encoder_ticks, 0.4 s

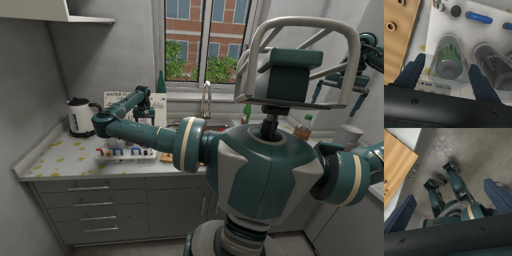R joints 162 53 -112 106 -39 113 -96, 281 -249 460, 0 0 -100, -48 -88 0, 110. L joints 62 90 -56 93 90 -95 -156, 372 543 163, 1 0 -100, -36 93 0, 71. Torso joints 388. Base. Camera -428 116 686, 85 17 -50, 24 -97 7
3893,2649,769,3256,1607,3338,961,110,2750,3068,1406,3103,3073,968,276,71,388,0,0,2048

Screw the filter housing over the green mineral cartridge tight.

3893,2649,769,3256,1607,3338,961,110,2790,3058,1454,3100,3064,880,279,71,388,0,0,2048
